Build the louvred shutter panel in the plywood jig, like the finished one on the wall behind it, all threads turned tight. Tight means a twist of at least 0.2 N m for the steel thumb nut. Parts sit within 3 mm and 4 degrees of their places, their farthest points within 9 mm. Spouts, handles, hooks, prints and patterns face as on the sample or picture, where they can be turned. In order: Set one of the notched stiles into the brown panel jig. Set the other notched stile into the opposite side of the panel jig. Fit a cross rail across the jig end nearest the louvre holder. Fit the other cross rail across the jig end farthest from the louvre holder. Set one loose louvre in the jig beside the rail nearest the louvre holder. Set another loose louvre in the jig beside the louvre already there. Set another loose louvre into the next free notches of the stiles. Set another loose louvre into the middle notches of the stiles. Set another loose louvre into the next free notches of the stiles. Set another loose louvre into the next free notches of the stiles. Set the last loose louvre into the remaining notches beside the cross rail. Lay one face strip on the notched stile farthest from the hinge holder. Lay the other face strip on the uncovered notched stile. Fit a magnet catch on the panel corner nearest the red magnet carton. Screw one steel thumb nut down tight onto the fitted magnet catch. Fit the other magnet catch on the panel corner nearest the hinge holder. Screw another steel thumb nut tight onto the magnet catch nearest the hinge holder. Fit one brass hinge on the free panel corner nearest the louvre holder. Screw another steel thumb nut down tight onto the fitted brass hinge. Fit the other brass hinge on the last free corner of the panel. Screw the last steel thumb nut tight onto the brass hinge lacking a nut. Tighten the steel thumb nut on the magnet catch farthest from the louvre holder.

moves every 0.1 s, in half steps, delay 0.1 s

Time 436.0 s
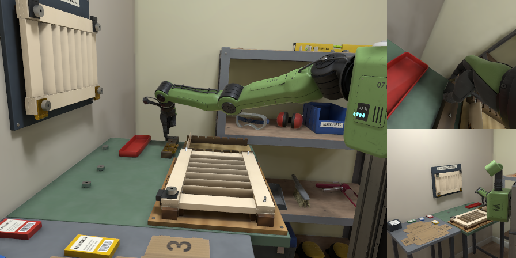C514 R477584569504600500507500600029t515516625i515577626m506544574r490540566e540536509

R502512501499506502500
R505524504501510504500
R503524503501508504500
R500520500
hold
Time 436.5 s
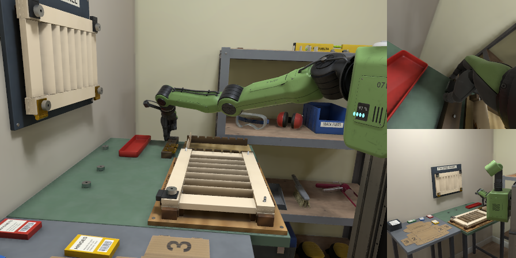C514 R477588570502600500512500599029t515516625i515577626m506544574r490540566e540537509

R500502500
hold
hold
R500500500t500504500i500495500
Rt500505500
Rt500505500i500494500
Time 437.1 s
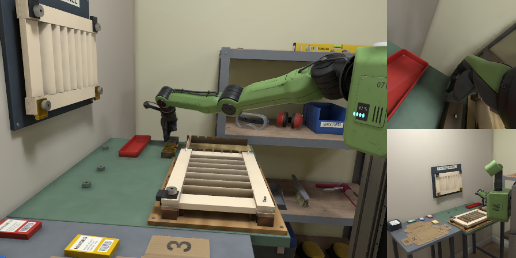C514 R477589570501600500512500599026t515518625i515575626m506544574r490540566e539537508

Rt500505500i500494500
Rt500504500i500494500
Rt500501500i500497500
Rt501506499i501493499m500500499r500500499
Rt501513497i502487497m500500497r500500497
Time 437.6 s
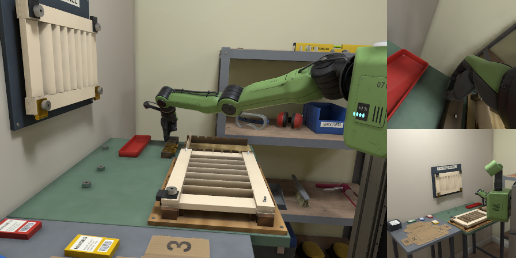C514 R477589570501600500512500599020t515521625i515570626m506544574r490540566e539537508

Rt501518496i502483495
Ri502483495m500500497r500500497
Rt501519496i502482495m500500497r500500497
Rt502519495m500500497r500500497
Rm500500497r500500497
hold
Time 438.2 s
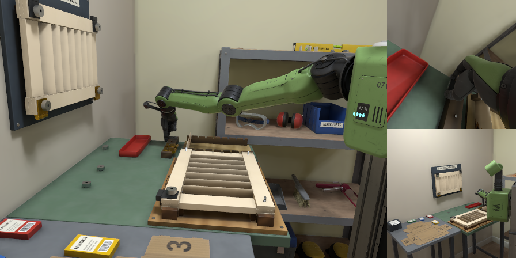C514 R478589570501600500512500599018t515523625i515568626m506544569r490540561e539537508

R500494500m500500497r500501497
R500482500e500484500
R500468500m500500497r500501498e500468500
R501458498e500458500
R501452498m500501498r500501499e500456500
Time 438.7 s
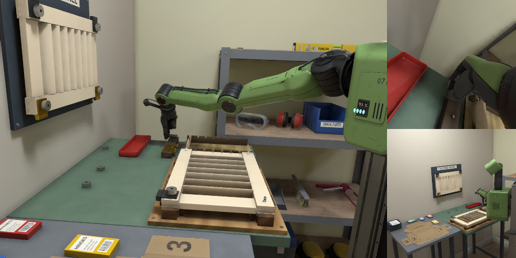C514 R477585570501600500512500599018t515523624i515569626m506544565r490541557e540533509

R500450500e499456502
R500454500e499458502
R501458498e500460500
R501458498e500458500
R500454500e500456500
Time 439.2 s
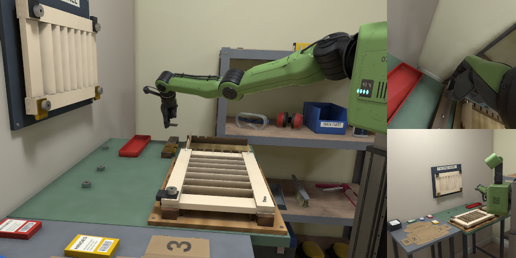C514 R477573570502600500513500599018t515523624i515569626m506545563r490542556e540522509

R500458500e500458500
R500460500e500460500
R501460498e500460500
R501458498e500458500
R500458500e500458500
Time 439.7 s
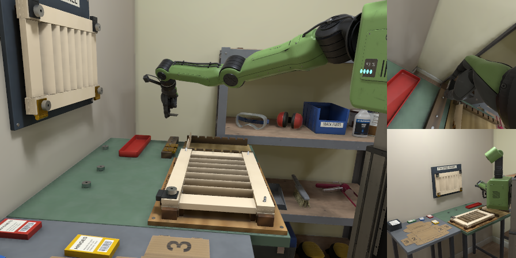C514 R477561570502600500513500599018t515523624i515569626m506545563r490542556e540510509

R500460500e500460500
R500460500e500460500
R501458498e500458500
R501460498e500458500
R501468498e499460497
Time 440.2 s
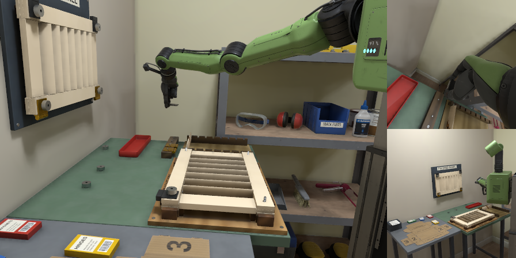C514 R477550570502600500513500599018t515523624i515569626m506545563r490542556e540499509

R500480500e499472497
hold
hold
hold
R500496500500500500500
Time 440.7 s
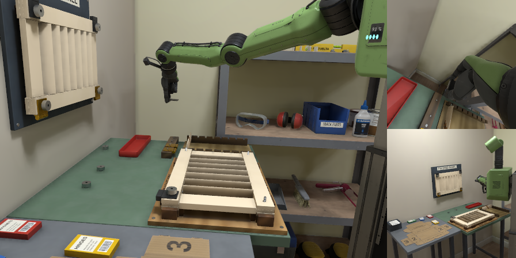C514 R477546569501600500512500599018t515523624i515569626m506545563r490542556e539494508

hold
R502500494
R503510472501506496500
R505520445504514495500
R511528421506516494500
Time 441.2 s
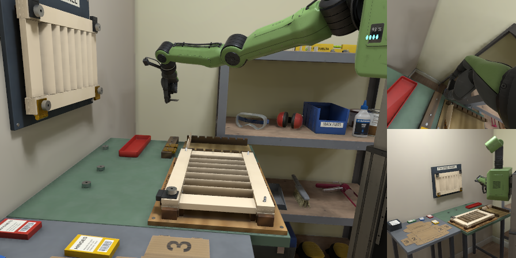C514 R478546567502600500514500599018t515523624i515569626m506545563r490542556e540495508

R516534404508516494500
R520536399508512496500
R522534398506506500500
R522534398506500502500
R524534399503496503500
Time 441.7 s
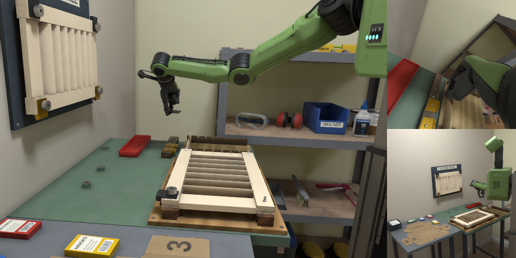C514 R481555543506600507525492596018t515523624i515569626m506545563r490542556e546511504

R526536399500492506500
R525536401499488510500
R525536401494484511500
R524538407491482510500
R523544421491486510500
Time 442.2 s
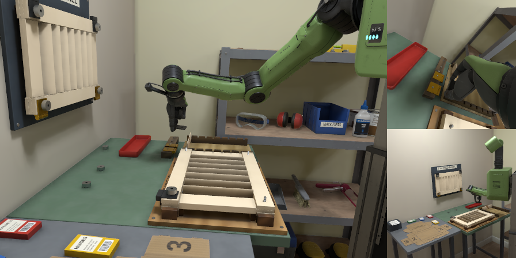C514 R488565516498600508517492598018t515523624i515569626m506545563r490542556e558525500

R520544439491488508500
R513538458492492504500
R509526473495496503500
R505516485496498501500
hold
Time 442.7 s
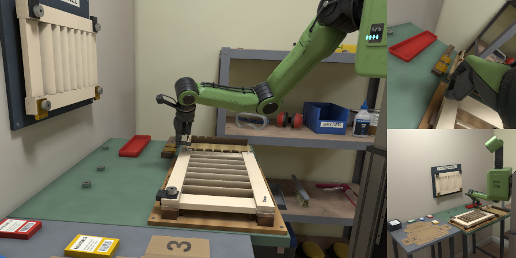C514 R493575501491600500508500600018t515523624i515569626m506545563r490542556e566533497

hold
hold
R496504499498498499500
R494510500
R494510500498498499500
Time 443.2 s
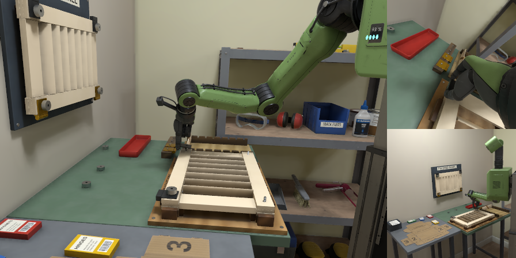C514 R492577501492600499507501600018t515523624i515569626m506545563r490542556e566533496

R498508499
R500506500
R498502499
R499500497t501518496i503481495r500501499
hold
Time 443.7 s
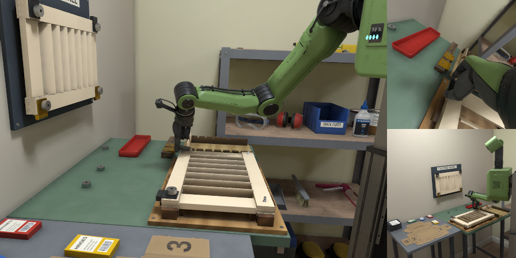C514 R492578501492600498506502600018t515523624i515569626m506545563r490542556e566534496

R503500499
hold
R502500501
R501498503
R499498502
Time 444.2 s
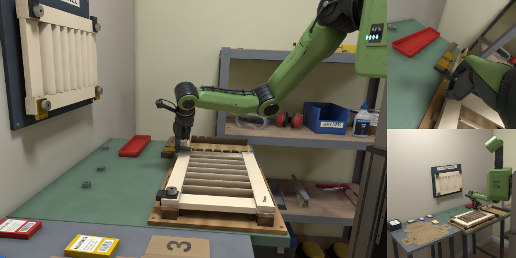C514 R492578500492600498506502600019t515523625i516568626m506545563r490543555e566534496

R497500501
R498502499
R501504498
R501504498
hold
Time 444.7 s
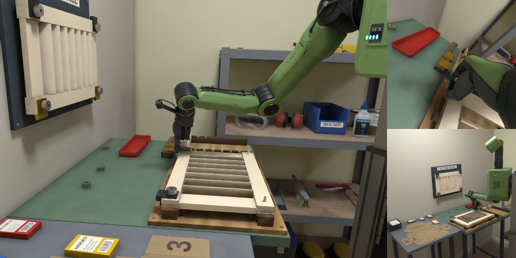C514 R492579501492600498506502600019t515523625i516568626m506545563r490543555e566534496

R500500500500500500500
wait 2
R500502500499500497500
R500506500499502496500
R500508500498502493500
R500508500498500493500
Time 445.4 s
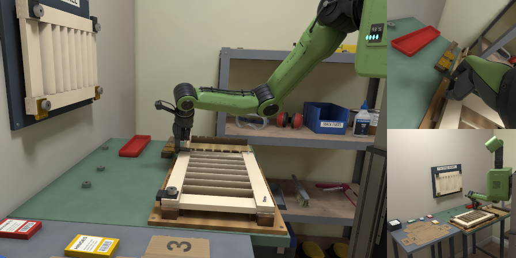C514 R492580501493600498507503600019t515523625i516568626m506545563r490543555e566534495

R500504500499500496500
R500502500
hold
hold
hold
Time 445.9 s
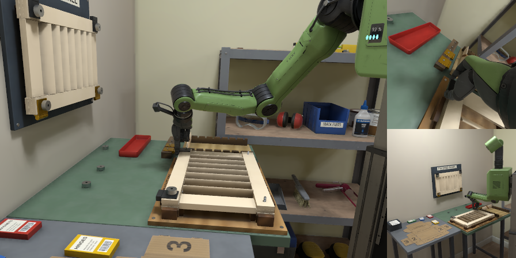C514 R492581501497600497507503600019t515523625i516568626m506545563r490543555e564534494

Rt503519495i502483494
hold
R500502500
hold
hold
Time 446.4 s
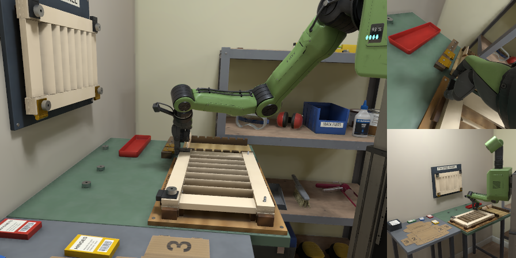C514 R492581501497600497507503600019t516523625i516568625m506545563r490543555e564534494

Rt501514497i501487497
Rt500505499i500495499
Rt500499500i500501500
Rt500498500i500502500
Rt500497500i500503500
Rt500496500i500504500
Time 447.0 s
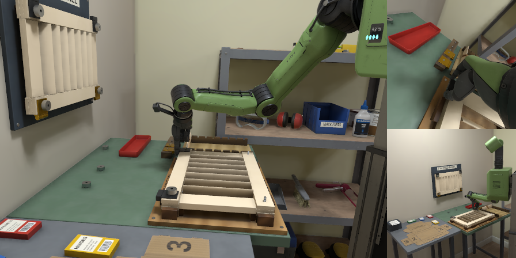C514 R492581501497600497507503600022t516521625i516570625m506545563r490543555e564534494

Rt500495500i500506500m500499505r500498504
Rm500498507r500497506
Rt500499500m500499507r500498508
Rt499500500m500500506
Rr500500504
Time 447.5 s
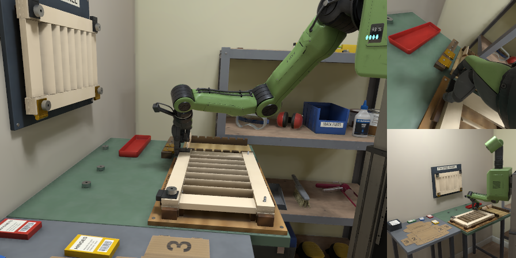C514 R492581501497600497507503600029t516516625i515577625m506543570r490540561e564534494

hold
Rm500500501r500500502
Rm500500501
hold
R500496500
R500480500
R500466500503500499500
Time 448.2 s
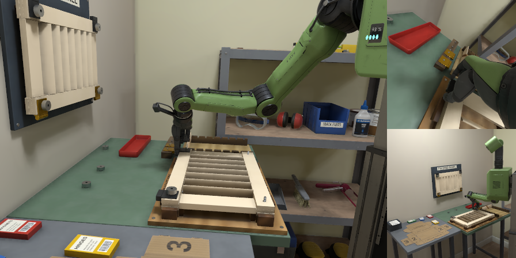C514 R492581501497600497507503600029t515516625i515577625m506543574r490541566e564534494

R502474501
hold
R501500498500500500500
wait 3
Ri500502501m500500501
Rt500494501i501509502m499501512
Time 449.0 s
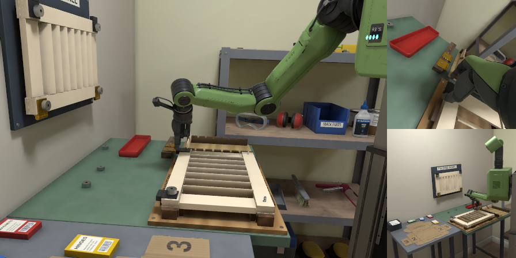C514 R492576501497600498508502600029t515516625i515577625m506543574r490541566e563533495

Rt500484501i504519501m499511532
Rt500476499i506520499m499539546
Rt500479497i506518497m501559536
Ri505511497m501544518
Ri503506499m501525502
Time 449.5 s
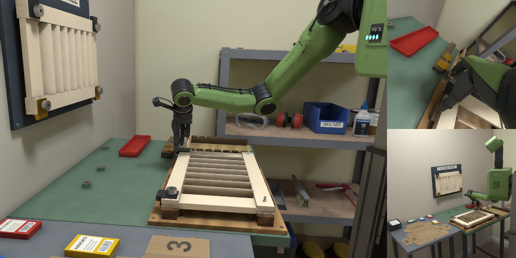C514 R492576501497600498508502600090t515491624i522602625m506589625r490541566e563533495

Rm501511500
Rt500499500
hold
hold
hold
hold
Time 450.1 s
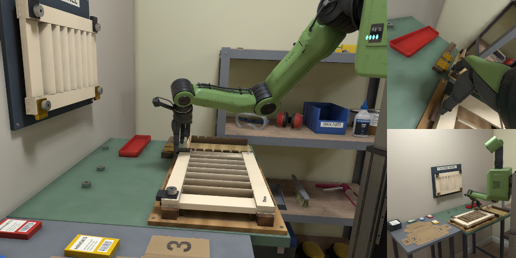C514 R492576501497600498508502600096t515488623i524606624m507606626r490541566e563533495

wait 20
R490486493498492499500t500506501i500495501m500497499
R480474483499482497500t500516501i500485501m500489499
R472466476497474497500t500516501i500485501m500489500
R468462469495468496500t500513500i500488500m500487500
R465466464495466496500t500513500i500488500m500488500
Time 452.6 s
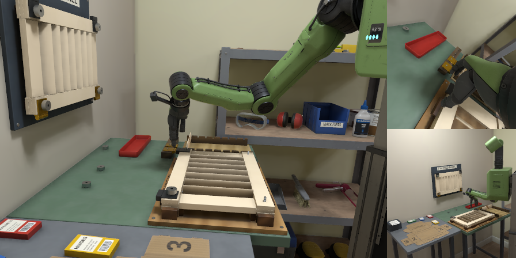C514 R487571497500600496493504600075t515503624i524591625m507596625r490541566e561532494

R467472460494466498500t500515500i500488500m500488500
R465474459496464501500t500514500i500488500m500488500
R465474459496464501500t500509500i500490500m500488500
R465474459496466499500t500502500i500495500m500489500
R465476457498466499500t500501500i500496500m500495500
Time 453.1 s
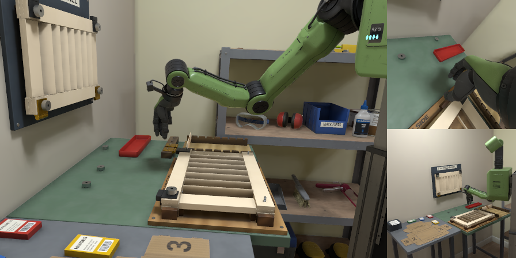C514 R478563486503600493461508592039t515521624i524573626m507576625r490541566e556531489

R463476459497466501500t500499500m499500500
R463476457499466504500t501506499i499495499m500498499r500500499
R464476455499464502500t500501500i500499500m500498500r500499500
R462474454501464503500t500507499i500497499m500495499r500500498
R458472453501466503500t500499500i500502500m500500501r500500501
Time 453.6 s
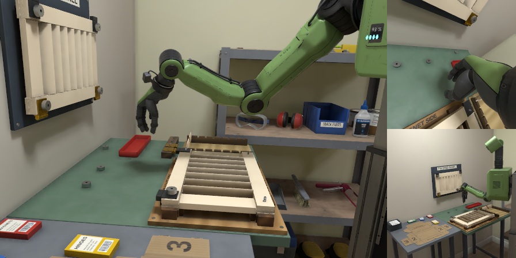C514 R468556475505600493433508574032t515523624i524569625m506571625r490540566e551530483

R458474453501466503500r500500501
R459472451501466503500r500500501
R458470449503466505500
R456468446503466505500
R455468444503466503500
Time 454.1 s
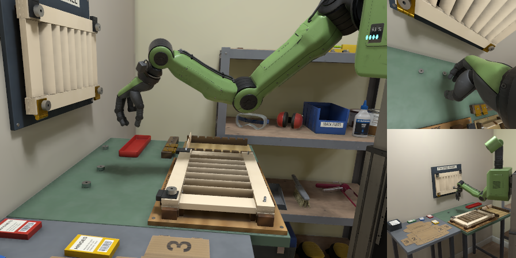C514 R456548462503600497413505548033t515523624i523571625m506572626r490540566e543527473

R454468441505466504500
R455470444504466506500
R464474455504474506500
R475480467503482503500
R489490482501490503500
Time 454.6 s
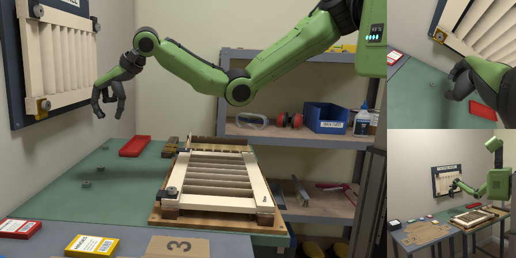C514 R445541449501600501402500522033t515523624i523571625m506572626r490540566e535521462

hold
hold
R500500500
hold
R500508500e498506499
R500520500e500518500
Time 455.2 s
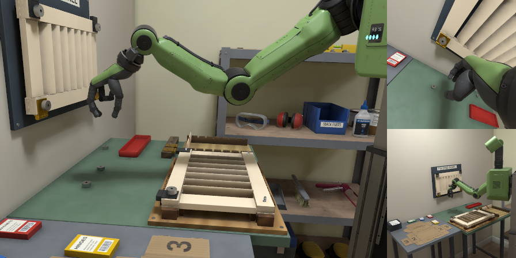C514 R444540447500600502402499519033t515523624i523571625m506572626r490540566e534520460

R500534500e500532500
R500544500e500540500
R500550500e502544501
R500544500e500542500
R501542498e500542500
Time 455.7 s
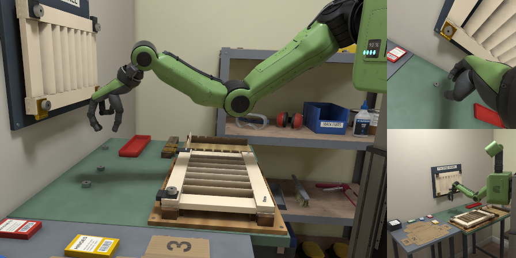C514 R444551447500600502402500519033t515523624i523571625m506572626r490540566e534528460

R501540498e500542500
R500540500e500540500
R500540500e500538500
R500536500e498536499
R500536500e498538499
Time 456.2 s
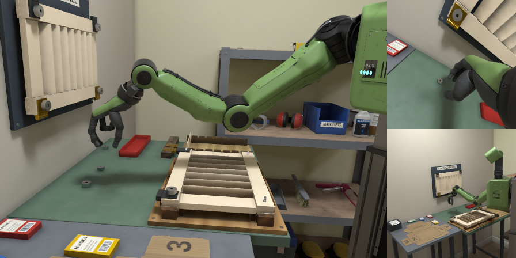C514 R444562447500600501402500519033t515523624i523571625m506572626r490540566e535540460

R500538500e498540499
R500542500e500542500
R500540500e500540500
R500532500e498536499
R500518500e496528499
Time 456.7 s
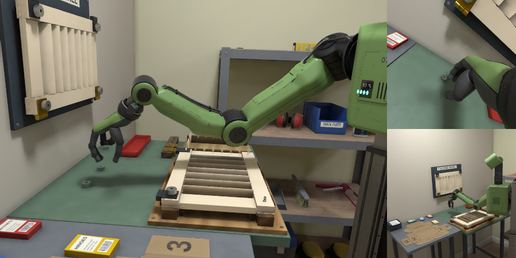C514 R444573447500600501402500519033t515523624i523571625m506572626r490540566e535551460

hold
hold
hold
hold
hold
R481486500
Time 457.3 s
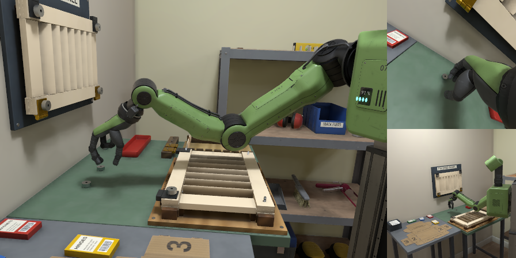C514 R444574447500600502402499519033t515523624i523571625m506572626r490540566e534554460

R460476502500498500500
R448494504499496502500
R448526504500496500500
R455548504500496500500
R465556504500496500500
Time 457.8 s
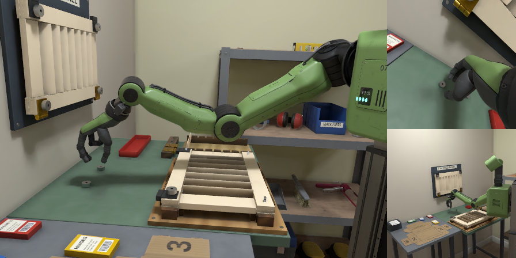C514 R434574448500600501401500517033t515523624i523571625m506572626r490540566e528545458

R476550503500496500500
R485536501
R493518502
R497506501
R500500500
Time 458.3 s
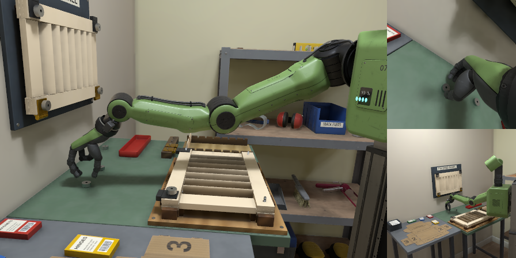C514 R428585449501600501401500514033t515523624i523571625m506572626r490540566e525540456

hold
R500504500
R497518501
R495530503500498500500
R497534501
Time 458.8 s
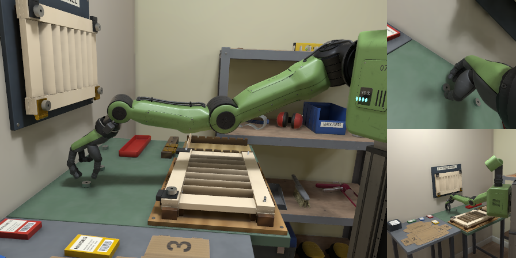C514 R428586449500600501401500514033t515523624i523571625m506572626r490540566e525540456

R500528500
R501516498
hold
hold
R500500500
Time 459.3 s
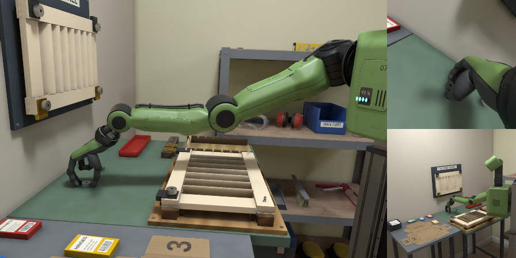C514 R427592449500600501401500513033t515523624i523571625m506571626r490540566e524539455

Rt500503500i500497500m500495499
Rt500504501m500494500
Ri500496501
R500500500t500504500i500496500m500495500
Rt500506500i500495500m500495500
Rt500506500i500494500m500495500
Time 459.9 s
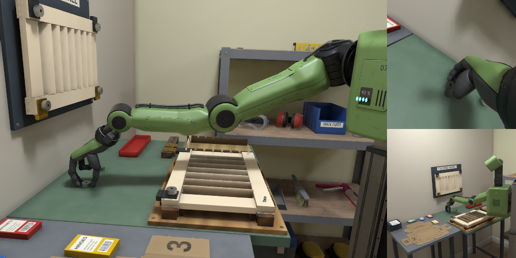C514 R427592449500600501401500513023t515527625i523566625m506564625r490540566e524539455

Rt500501500m500499500
Rt500503499i500499500m500498499
Rt500508498i500498499m500496498r500500499
Rt501513497i499497498m500495498r500500497
Rt501515496i499495498m500494498
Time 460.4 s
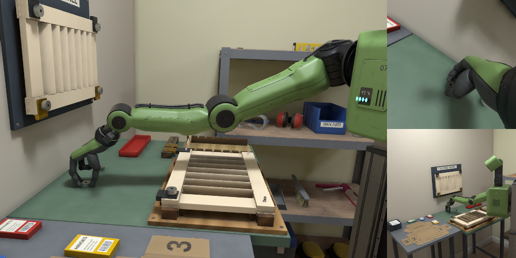C514 R427592449500600501401500513019t515528625i524563626m506562625r490540566e524539455

Rr500500497
Rt501513497i499494499m499493498r500500497
hold
Rr500500497
R500498500
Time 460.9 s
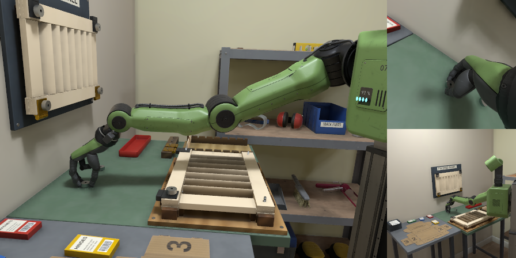C514 R427592449500600501401500513018t516530625i523563626m506562626r490540561e524539455

R500488500t500512496i499494498m500494497r500501497
R502470501
R511440499501504503500
R521416498499506504500r500501498
R534408498501506504500
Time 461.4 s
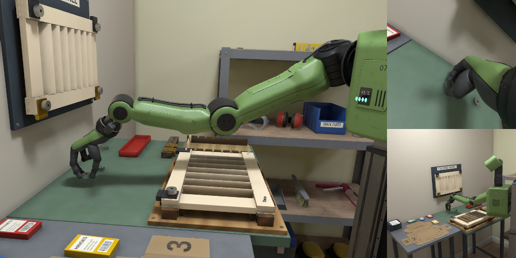C514 R429583449499600501401499515018t515529624i523563625m506562625r490541557e525541456

R545414498501506504500
R567446494500506500500
R587478492501506496500
R599496492502504494500
R599500492502504494500
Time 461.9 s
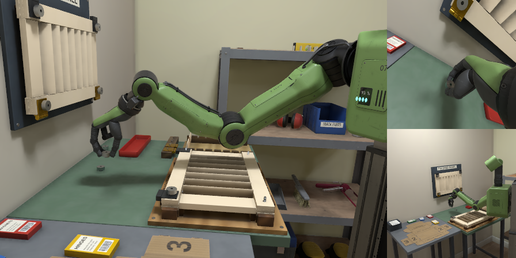C514 R446568448498600502402497520018t515529624i523563625m506562625r490542556e533552461

R582500495
R558500496
R528502497
R509502499
R501500498
